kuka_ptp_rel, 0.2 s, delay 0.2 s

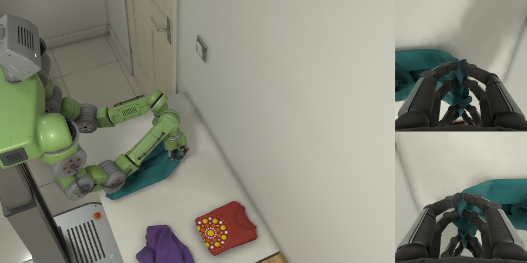R joints -17 2 35 78 128 133 -33, 534 -69 110, 17 0 -99, -99 0 -17, 0, tips 18 -6 147, 18 10 146, -18 7 146, -18 -10 146. L joints -21 5 31 79 127 134 -30, 530 43 109, 17 0 -99, 99 0 17, 0, tips 19 5 147, 18 -11 147, -18 -9 146, -18 8 148. Torso joints 738. Base. Camera 91 -1032 1658, 29 53 -79, 90 -43 5

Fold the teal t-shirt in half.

R: PTP_REL {A1 -1.39, A2 -4.77, A3 2.71, A4 4.53, A5 -2.61, A6 1.75, A7 -0.55}
R: GRIP(0.0)
L: PTP_REL {A1 -1.42, A2 -4.49, A3 2.66, A4 4.49, A5 -2.32, A6 1.93, A7 -0.52}
L: GRIP(0.0)
